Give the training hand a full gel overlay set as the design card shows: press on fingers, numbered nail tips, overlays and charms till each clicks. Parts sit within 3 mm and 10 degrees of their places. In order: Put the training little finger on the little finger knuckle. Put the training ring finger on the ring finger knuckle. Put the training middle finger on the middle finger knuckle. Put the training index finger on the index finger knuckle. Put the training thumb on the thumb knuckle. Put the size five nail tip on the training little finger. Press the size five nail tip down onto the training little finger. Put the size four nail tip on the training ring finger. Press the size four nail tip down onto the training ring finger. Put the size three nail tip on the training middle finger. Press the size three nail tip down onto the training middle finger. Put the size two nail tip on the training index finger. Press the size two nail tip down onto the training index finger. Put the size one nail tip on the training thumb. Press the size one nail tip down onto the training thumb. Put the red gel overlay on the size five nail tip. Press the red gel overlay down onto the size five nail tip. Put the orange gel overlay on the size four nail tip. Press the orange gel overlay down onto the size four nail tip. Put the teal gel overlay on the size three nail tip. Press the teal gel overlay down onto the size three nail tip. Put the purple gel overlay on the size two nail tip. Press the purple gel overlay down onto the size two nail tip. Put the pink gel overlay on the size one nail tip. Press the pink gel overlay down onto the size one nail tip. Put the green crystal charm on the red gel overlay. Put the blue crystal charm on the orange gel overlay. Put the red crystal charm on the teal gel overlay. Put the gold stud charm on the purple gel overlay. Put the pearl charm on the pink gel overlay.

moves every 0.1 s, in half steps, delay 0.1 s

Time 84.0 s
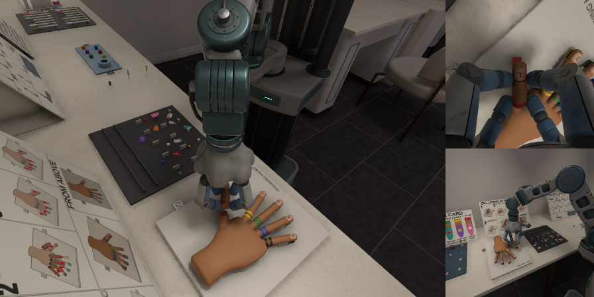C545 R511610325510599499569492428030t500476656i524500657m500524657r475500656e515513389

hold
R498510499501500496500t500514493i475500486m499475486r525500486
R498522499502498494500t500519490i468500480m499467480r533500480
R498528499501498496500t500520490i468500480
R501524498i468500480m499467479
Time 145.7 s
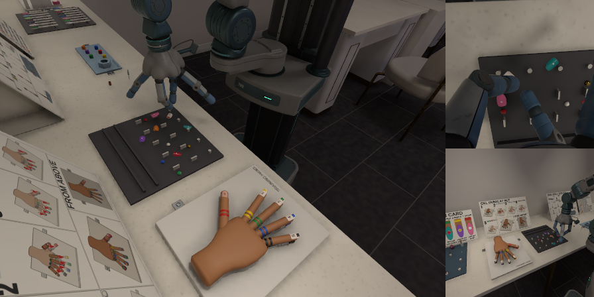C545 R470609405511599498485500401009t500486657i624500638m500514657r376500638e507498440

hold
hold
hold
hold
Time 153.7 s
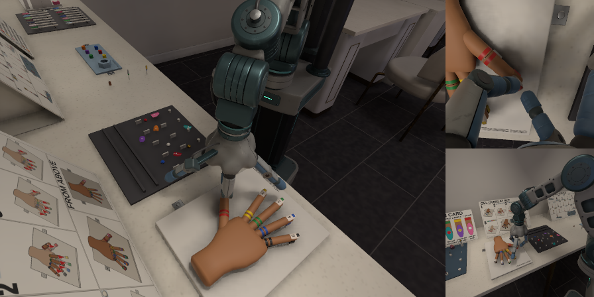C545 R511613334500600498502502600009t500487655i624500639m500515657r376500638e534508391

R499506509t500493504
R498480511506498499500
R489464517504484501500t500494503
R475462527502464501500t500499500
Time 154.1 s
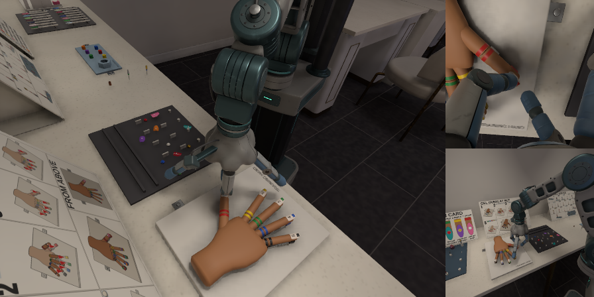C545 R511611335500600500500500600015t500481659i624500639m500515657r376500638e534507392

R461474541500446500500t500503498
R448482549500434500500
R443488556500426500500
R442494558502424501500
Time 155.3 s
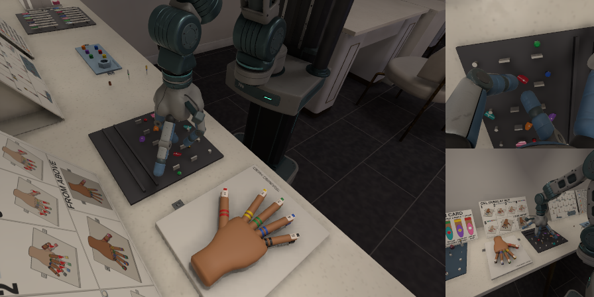C545 R482608364500600500402500522013t500484658i624500639m500515657r376500638e519501411

R492516509500488500500
hold
R500502500
hold
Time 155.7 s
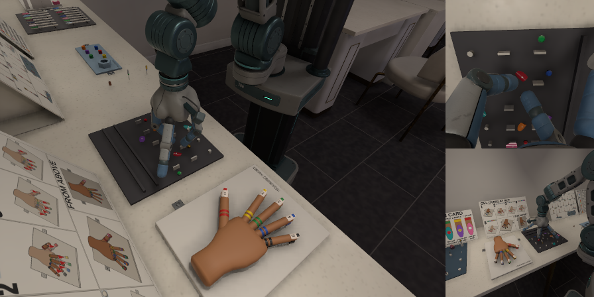C545 R481611366500600500401500514013t500484658i624500639m500515657r376500638e516501411

hold
R499518502500498500500
R501536503
R499542502500498500500
R500532500
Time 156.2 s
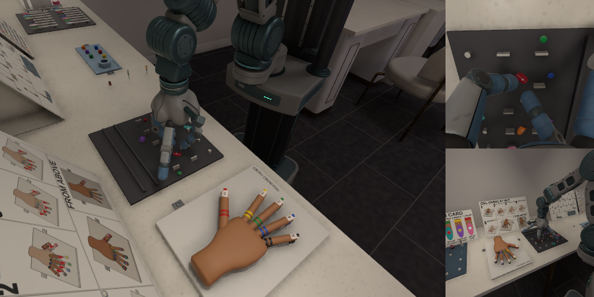C545 R481615367500600500401500513013t500484658i624500639m500515657r376500638e515502409

R500520500
R500512500
R500506500
hold
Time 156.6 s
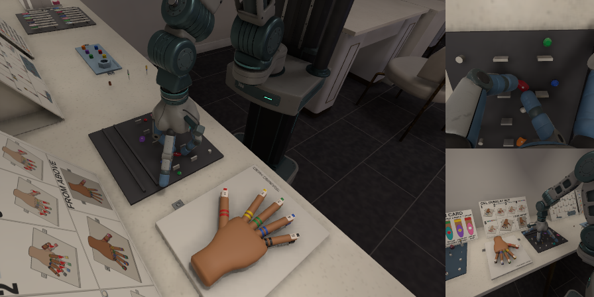C545 R480620366500600500401500513013t500484658i624500639m500515657r376500638e512503406

hold
hold
hold
hold
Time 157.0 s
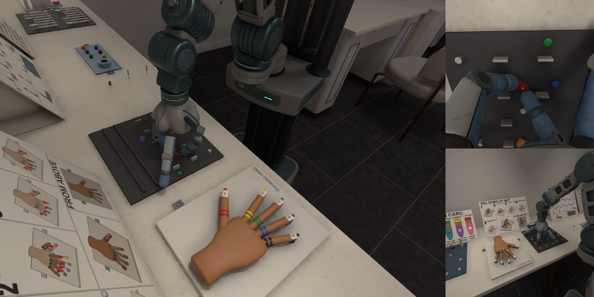C545 R480620366500600500401500513013t500484658i624500639m500515657r376500638e512504406

Rt500505500m500495500
hold
Rt500505500m500495500
Rt500506500m500495500
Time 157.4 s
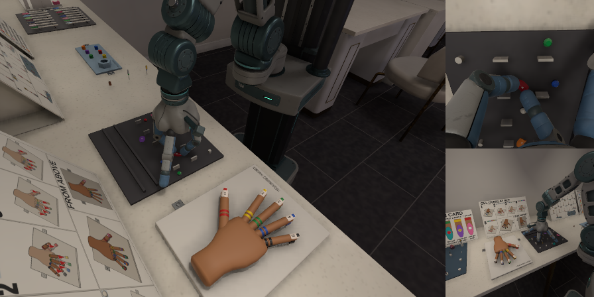C545 R480620367500600500401500513007t500487658i624500639m500513658r376500638e512503406

Rt500506500m500494500
Rt500501499m500498499
Rt500503497i499500501m500494496r501500501
Ri496500503r504500503
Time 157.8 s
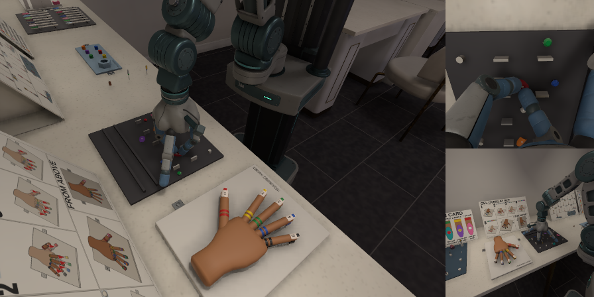C545 R480619367500600500401500513001t500490659i624500639m500510659r376500638e513503406

Ri495500504m500495497r505500505
Ri495500505r506500505
R501492498i493500505r507500505
R504472498i493500505r504500503
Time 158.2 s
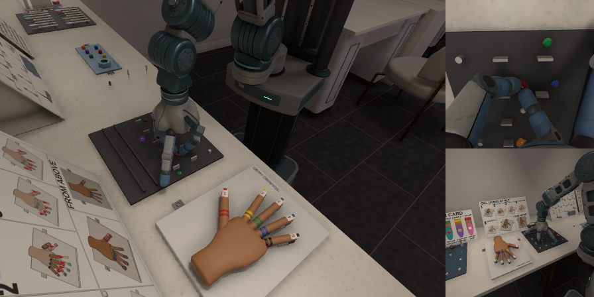C545 R480620367500600500401500513002t500489658i619500642m500510658r381500642e512503406

R513454487500498500500i496500503r505500503
R533446472500494500500i496500503r504500503
R557450451500490500500
R578458434500488500500
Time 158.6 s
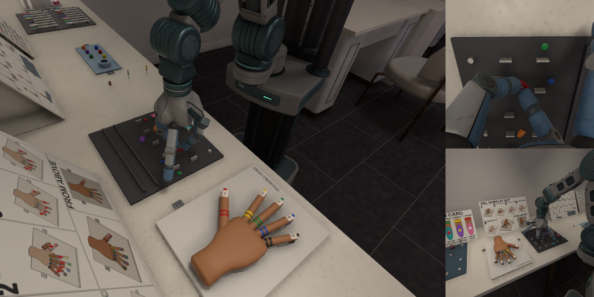C545 R484612364500600500401500511002t500489658i613500647m500511658r387500647e517501409

R589468425500488500500
R595478419501486498500
R596484417501484498500
R596488417500484500500
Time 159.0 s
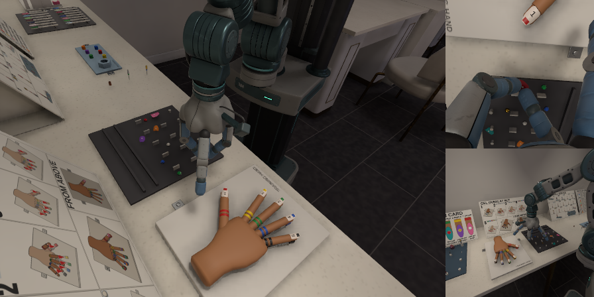C545 R501604349500600500400500502002t500489658i611500649m500511658r389500648e527502405

R596494417500484500500
R596498417498486499500
R592502420498486499500
R589504425498486499500
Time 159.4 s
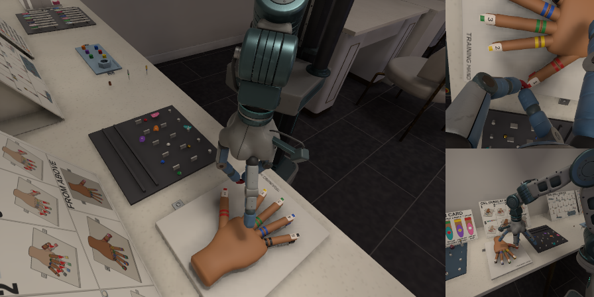C545 R521603331500600501400500491002t500489658i611500649m500511658r389500648e535505394

R582508432498486499500
R573512438497488501500
R563516446497490501500
R554522455498492499500
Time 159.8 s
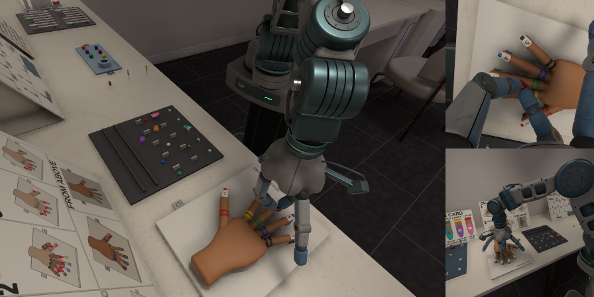C545 R539604316500600501402500481002t500489658i611500649m500511658r389500648e543512383

R538526468498494499500
R521532480
R508530491
R501526498500498500500
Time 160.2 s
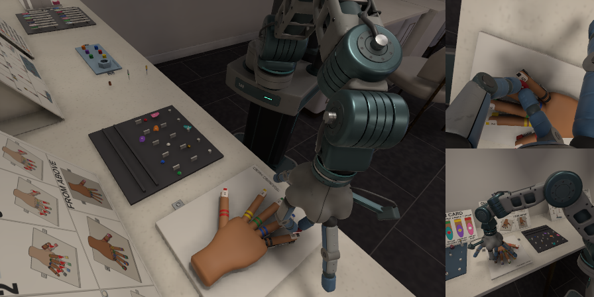C545 R547610309500600500403500477002t500489658i611500649m500511658r389500648e547518376

R500516500
R500506500
hold
hold
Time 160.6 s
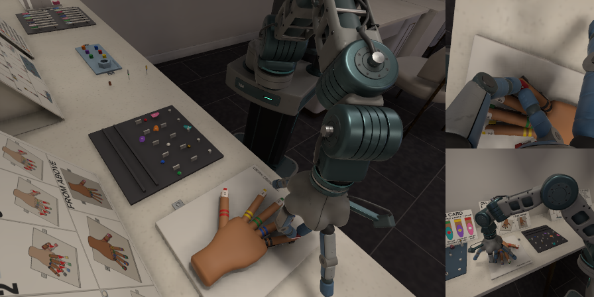C545 R548613309500600500403500476002t500489658i611500649m500511658r389500648e547519375

Ri501500499m500496497r499500499
Rt500500499i506500496m500499499r494500496
Rt500496500i511500491m500504500r489500491
Rt500495500i512500490m500505500r489500491
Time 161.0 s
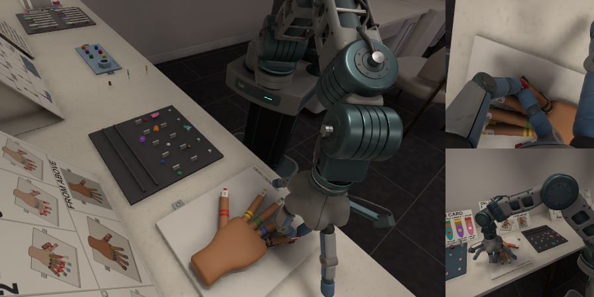C545 R548613309500600500403500476002t500489657i614500646m500511657r385500646e547519375

Ri508500493
hold
R499498502
R499494502r499500499
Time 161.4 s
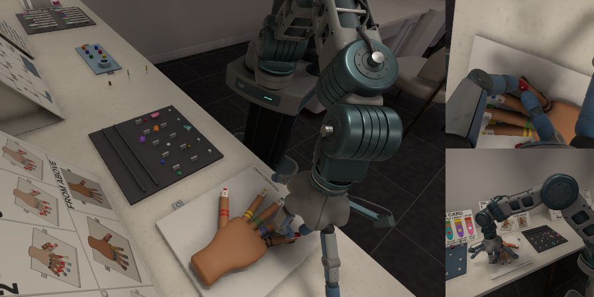C545 R548613309500600500403500476012t500485657i624500638m500515657r377500639e547519375

R506492502
R516494501
R521498502
R512502501
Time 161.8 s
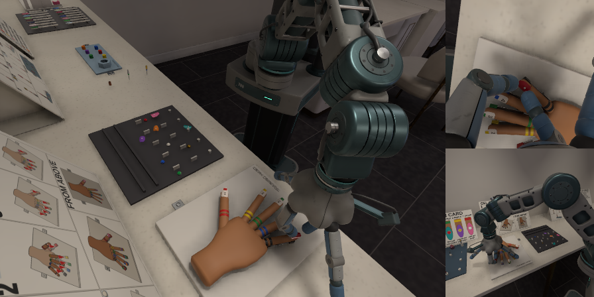C545 R550612309500600500403500476012t500485657i624500638m500516657r376500638e548519375

R503508499
R498514499
R500516500
R502520501
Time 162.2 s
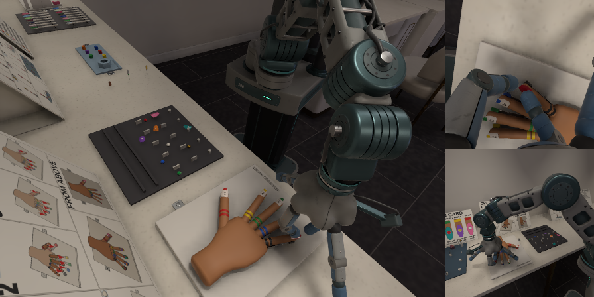C545 R550613309500600500403500476011t500485657i624500638m500514656r376500638e549519375

R502522501m500502502
Rm500503503
Rm500505504
hold
Rm500507505
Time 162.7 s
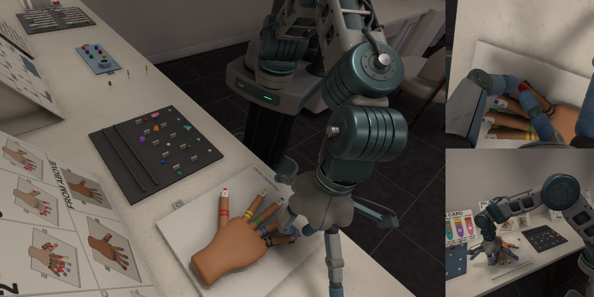C545 R550614309499600499403499477008t500485657i624500638m500512655r376500638e548519375

R506512502m500508505
R501492506501498498500m500509506
R494472513501494498500m500509506
R467464531501484498500m500508504
R442468550501474498500m500499499
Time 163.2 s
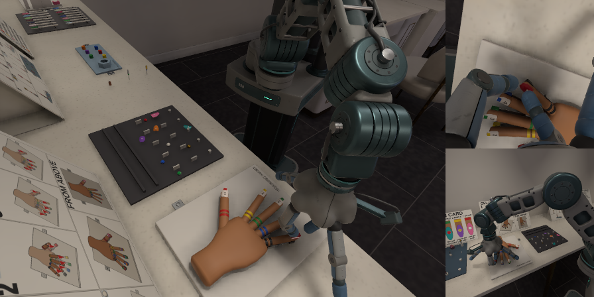C545 R550612310499600500403499475015t500485657i624500638m500519660r376500638e548517376

R424480567501466498500m500496497
R415486578500460500500m500495497
R408490583500456500500
R407492585502456501500
